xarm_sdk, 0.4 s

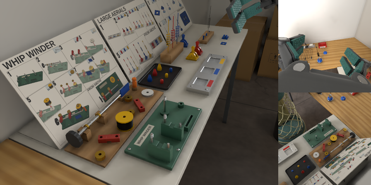R 528 203 420, 17 96 -23, 90 -25 -37, 112. Camera 557 653 537, 36 -75 -55, -91 -40 -5
arm.set_servo_cartesian([528.5, 202.6, 419.6, -121.2, -64.3, 18.6])
arm.set_gripper_position(850)

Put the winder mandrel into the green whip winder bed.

arm.set_servo_cartesian([546.6, 201.7, 409.4, -130.2, -64.2, 26.6])
arm.set_gripper_position(637)
